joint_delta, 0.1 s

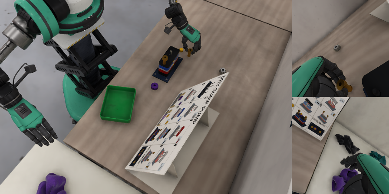R joints 17 72 33 107 75 -93 7, 462 -480 208, 0 0 -100, 100 0 0, 96, tips 15 -12 123, 21 106 124, 4 106 125, -13 107 122, -28 104 102. L joints 127 66 -124 118 52 -61 78, 556 273 47, 7 3 -100, -97 -23 -7, 16, tips 15 -31 124, 21 -63 125, 4 -62 126, -13 -57 122, -28 -59 109. Torso joints 178. Base. Camera 953 -508 997, -34 39 -86, 74 67 1

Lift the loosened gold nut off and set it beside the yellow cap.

R500500499500500501500500t500500500 L490505498500490516496485t501483494i499512496m500507498r500500500l500500500 B500500500
